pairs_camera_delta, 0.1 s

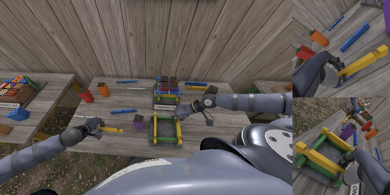R 204 144 627, -1 61 79, -100 -6 4, 9, tips 15 34 124, 23 58 126, 6 58 125, -10 43 56, -22 41 51. L -287 196 622, 1 58 81, -7 81 -58, 9, tips 15 -34 124, 24 -58 125, 6 -58 125, -11 -43 56, -22 -42 51. Base. Camera 701, 0 -58 -82

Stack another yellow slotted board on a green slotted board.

R: position x=-1 y=+0 z=+2 rotation rx=+0.0 ry=-0.7 rz=-0.1 grip=-9 thumb thumb_x=+2 thumb_y=+18 thumb_z=-6 index index_x=-2 index_y=-10 index_z=-4 middle middle_x=+0 middle_y=-9 middle_z=-4 ring ring_x=+0 ring_y=+0 ring_z=+0 little little_x=+0 little_y=+0 little_z=+0 | L: position x=+0 y=+0 z=+0 rotation rx=+0.0 ry=+0.0 rz=+0.0 grip=-9 thumb thumb_x=+2 thumb_y=-17 thumb_z=-6 index index_x=-2 index_y=+10 index_z=-4 middle middle_x=-1 middle_y=+8 middle_z=-4 ring ring_x=+0 ring_y=+0 ring_z=+0 little little_x=+0 little_y=+0 little_z=+0 | base forward=+0 left=+0 turn_left=+0.0
